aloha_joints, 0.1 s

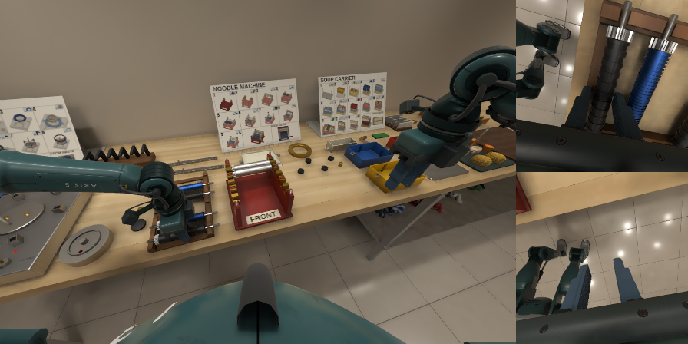R joints 90 70 -70 117 -80 107 34, 377 -309 224, -1 1 -100, 26 -96 -1, 32. L joints 101 51 -122 121 -96 66 -5, 368 211 29, -1 0 -100, 96 28 -1, 29. Torso joints 437. Base. Head 0 42. Camera 113 0 491, 74 0 -67, 0 -100 0
[1.760, 0.893, -2.134, 2.116, -1.677, 1.159, -0.079, 0.27, 1.574, 1.213, -1.228, 2.043, -1.399, 1.875, 0.592, 0.29, 0.437, 0.000, 0.000, 0.000, -0.001, 0.733]

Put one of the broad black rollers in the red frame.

[1.760, 0.893, -2.134, 2.116, -1.677, 1.159, -0.080, 0.00, 1.574, 1.213, -1.228, 2.043, -1.399, 1.876, 0.592, 0.29, 0.437, 0.000, 0.000, 0.000, -0.001, 0.733]
